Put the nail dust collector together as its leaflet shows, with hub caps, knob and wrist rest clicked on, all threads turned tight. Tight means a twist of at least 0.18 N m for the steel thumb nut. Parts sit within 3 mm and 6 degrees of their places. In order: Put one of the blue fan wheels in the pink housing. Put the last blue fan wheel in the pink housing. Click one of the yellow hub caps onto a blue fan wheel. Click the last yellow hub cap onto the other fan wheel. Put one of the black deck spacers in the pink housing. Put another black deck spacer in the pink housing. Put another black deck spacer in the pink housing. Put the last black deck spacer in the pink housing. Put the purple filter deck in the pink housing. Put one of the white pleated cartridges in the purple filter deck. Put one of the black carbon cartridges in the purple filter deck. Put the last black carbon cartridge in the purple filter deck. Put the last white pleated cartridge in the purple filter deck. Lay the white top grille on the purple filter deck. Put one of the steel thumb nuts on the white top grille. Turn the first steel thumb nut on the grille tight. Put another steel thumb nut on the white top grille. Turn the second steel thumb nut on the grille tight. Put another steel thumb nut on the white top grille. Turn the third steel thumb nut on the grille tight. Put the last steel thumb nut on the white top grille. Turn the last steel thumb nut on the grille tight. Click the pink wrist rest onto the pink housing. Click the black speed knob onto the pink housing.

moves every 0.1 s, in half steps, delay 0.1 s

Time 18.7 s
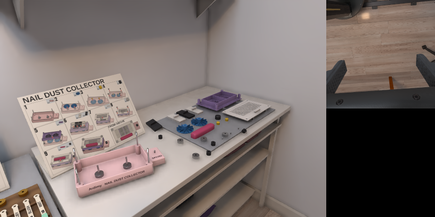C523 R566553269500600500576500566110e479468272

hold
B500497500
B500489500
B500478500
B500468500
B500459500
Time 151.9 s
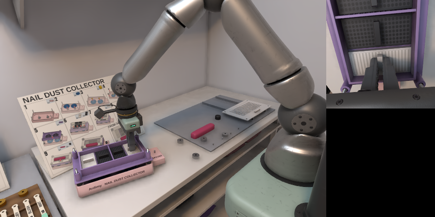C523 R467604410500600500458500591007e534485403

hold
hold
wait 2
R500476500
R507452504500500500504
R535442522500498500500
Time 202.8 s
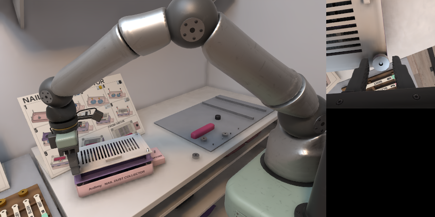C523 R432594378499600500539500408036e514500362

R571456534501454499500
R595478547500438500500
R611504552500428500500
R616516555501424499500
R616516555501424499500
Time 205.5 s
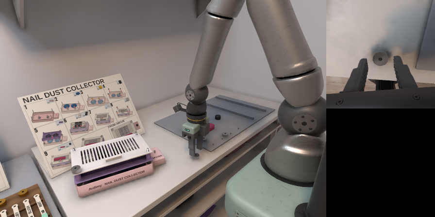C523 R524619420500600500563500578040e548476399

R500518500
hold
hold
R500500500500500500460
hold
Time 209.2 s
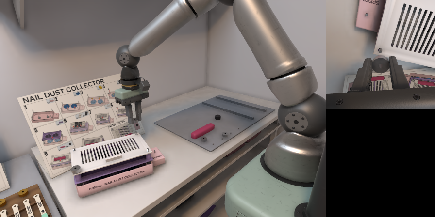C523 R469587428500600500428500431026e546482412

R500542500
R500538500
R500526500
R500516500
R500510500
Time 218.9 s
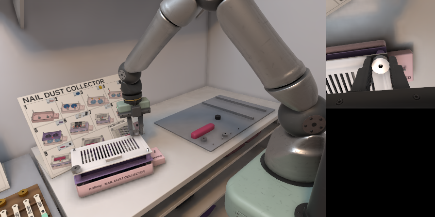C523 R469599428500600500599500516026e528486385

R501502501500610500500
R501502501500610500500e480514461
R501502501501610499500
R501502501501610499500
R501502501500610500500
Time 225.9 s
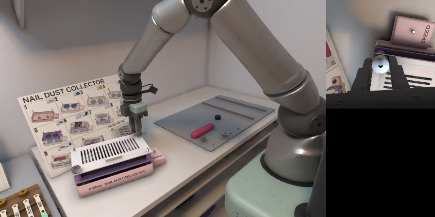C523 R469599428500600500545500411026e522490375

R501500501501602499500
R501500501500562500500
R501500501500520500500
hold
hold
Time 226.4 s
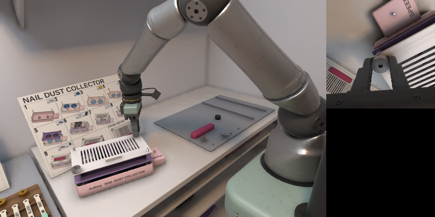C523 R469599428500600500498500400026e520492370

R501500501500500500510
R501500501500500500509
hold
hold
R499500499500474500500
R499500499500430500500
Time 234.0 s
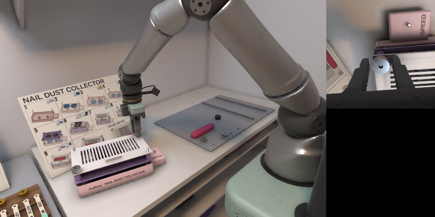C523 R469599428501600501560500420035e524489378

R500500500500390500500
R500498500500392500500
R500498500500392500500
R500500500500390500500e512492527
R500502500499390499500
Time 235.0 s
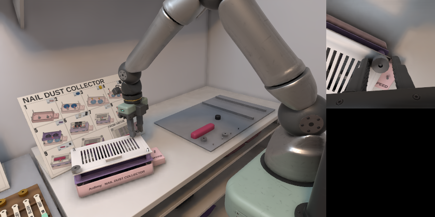C523 R469599428500600500537500593035e532484395

R501500499500390500500
R500500500500390500500
R500500500500392500500e509502524
R500500500500392500500
R500500500500390500500
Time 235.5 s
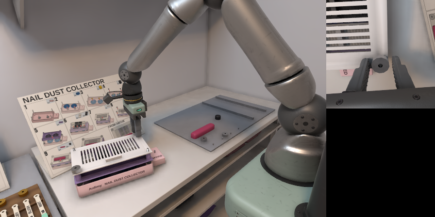C523 R469599428500600500437500578035e536484403

R501500501500390500500
R500500500500390500500
R500500500500390500500
R500500500500392500500
R500500500500392500500
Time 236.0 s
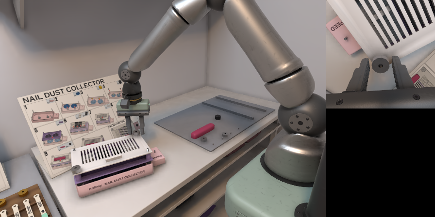C523 R469599428500600500401500483035e539485412

R500500500500398500500e508506523
R500502500500438500500
R500502500500480500485
R500500500
hold
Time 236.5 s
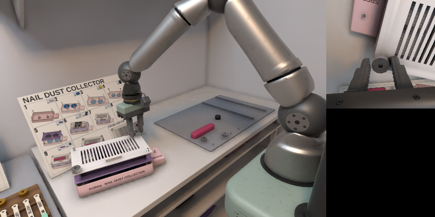C523 R469599428500600500428500431026e541486415

hold
R500500500500508500492
R500500500500544500500
R500500500500582500500
R500500500500598500500
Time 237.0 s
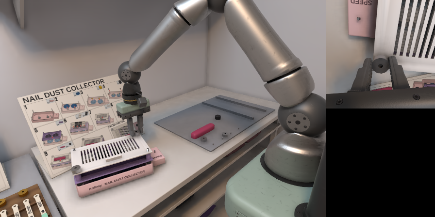C523 R469599428500600500409500458026e540486412

R500500500500602500500
R500500500500602500500
R500500500500602500500
R500500500500602500500
R500500500500600500500
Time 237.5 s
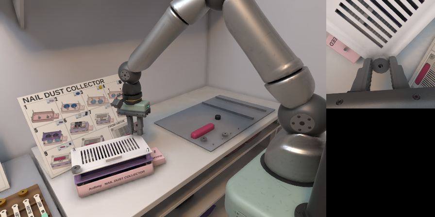C523 R469599428500600500415500552026e537484405

R500500500500602500500
R500500500500602500500
R500500500500602500500
R500500500500602500500e485500467
R500500500500602500500
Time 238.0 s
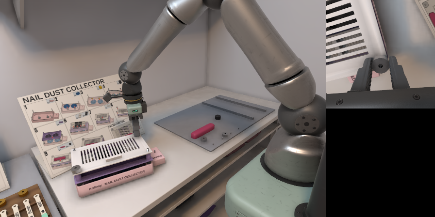C523 R469599428499600500496500600026e533484397

R500500500500602500500
R500500500500600500500
R500500500500600500500
R500500500500592500500
R500500500500584500500
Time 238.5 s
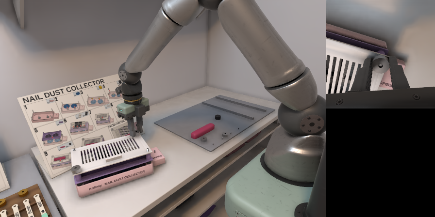C523 R469599428499600500579500561026e530485390

R500500500500582500500
R500500500500582500500
R500500500500584500500
R500500500500582500500
R500500500500580500500e486510471
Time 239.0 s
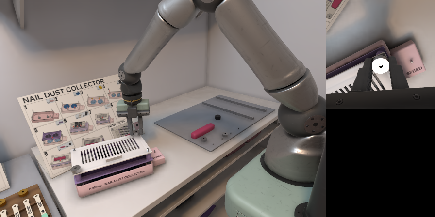C523 R469599428500600501599500488024e527486384

R500500500500582500500
R500500500500584500500
R501500501500580500504
R500500500500550500500
R500500500500518500490
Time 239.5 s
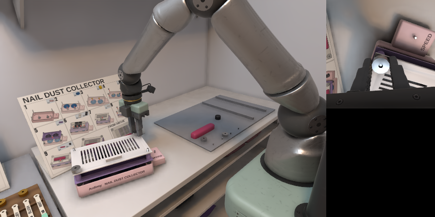C523 R469599428500600500570500429026e524488378

hold
hold
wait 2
R500500500500530500500
R500500500500558500500
R500500500500568500500
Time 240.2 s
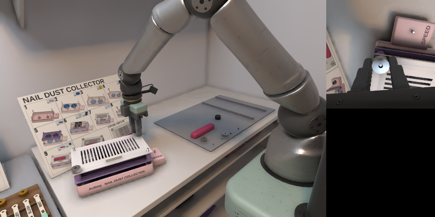C523 R469599428500600500552500415025e523489376

R500500500500568500500
R500500500500568500504
R500500500500566500500
R500500500500542500500
hold
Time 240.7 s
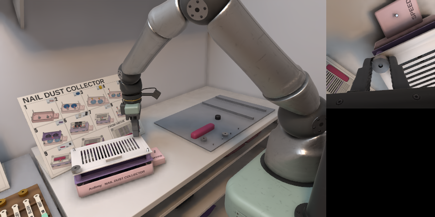C523 R469599428500600500499500400026e520492371

R500502500501504499500
hold
hold
R500502500501500501510
hold
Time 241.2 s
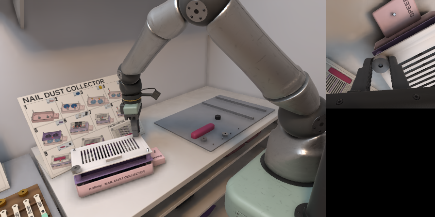C523 R469599428500600500498500400034e520492371

R500500500
hold
hold
hold
R504474502
R511452503500496500504e521480493
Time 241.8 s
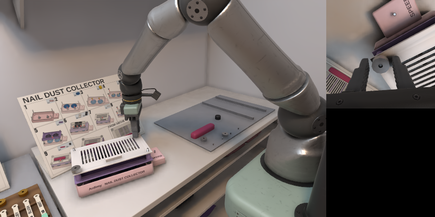C523 R470597428500600501498501400036e522491371

R532452511500474500500
R555466517499446499500
R574486523499424499500
R584506524500410500500
R590516525500404500500
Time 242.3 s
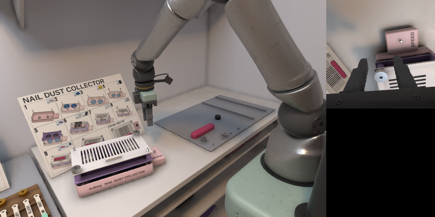C523 R486590432500600501551500414040e535480377

R594520526499404499500
R596522527499404499500
R596522527500404500500
R597520526500404500500
R596522527500402500500
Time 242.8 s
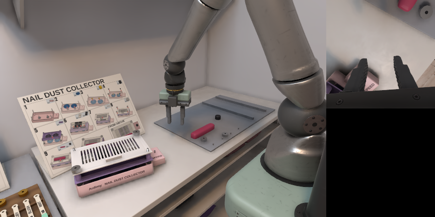C523 R512596439500600500599500489040e550473388

R590524525500402500500
R583528523501406499500
R569536520501422499500
R555544517499444499500
R535546511499470499500
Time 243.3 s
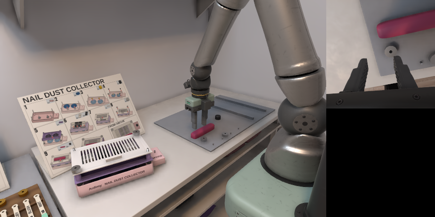C523 R533605445500600500578500562040e557473398

R518544505
R508528500
hold
R500500500
hold
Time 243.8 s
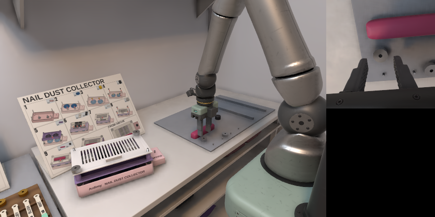C523 R536612446500600500576500565040e554475403

hold
hold
R500518500500498500500
R500536500
R499538501
R500530500
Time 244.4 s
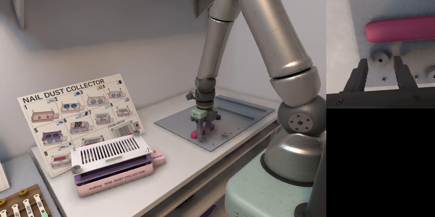C523 R536617446500600500575500566040e551478408

R500518500
hold
hold
R500500500501500501460
hold
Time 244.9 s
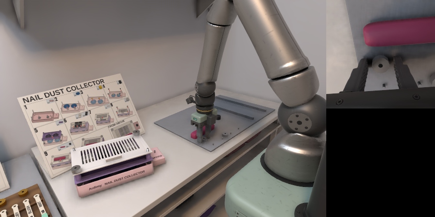C523 R536620446500600500575500566028e550479410

hold
hold
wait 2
R500474500e503488472
R497446497500498500500e518474449
R483430486501484499500e535466439
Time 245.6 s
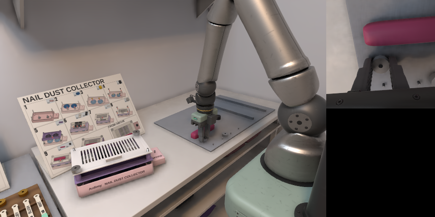C523 R536616446499600500575500566025e552476404

R471426475500466497500
R464440468499440499500
R463458467500416500500
R457470464500406500500
R451472458500406500500
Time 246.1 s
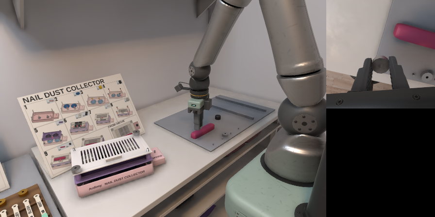C523 R527600438500600501530499595025e562470393

R449472455499404499500
R447472454499404499500
R446472455500406500500
R447472454499406501500
R447470454499404501500
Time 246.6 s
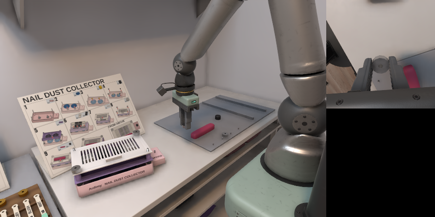C523 R512592426500600501442500582025e564469389

R449472455500404500500
R447472454500404500500
R447472454500406500500
R449472455500404500500
R449474455499404501500
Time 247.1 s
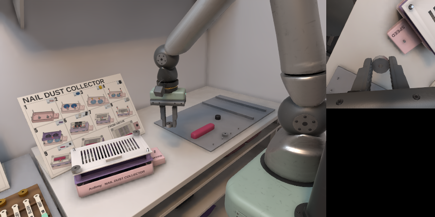C523 R498584413500600501400500502025e563469387

R451478458499404501500
R456484462500406500500
R460496467500416500500e475506499
R465508470500432500500
R475526477500462500500
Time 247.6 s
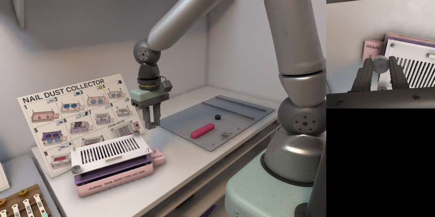C523 R485580403500600500433500426025e557470387

R485536487500488500500
R492526494
R497508497499500501500
hold
hold
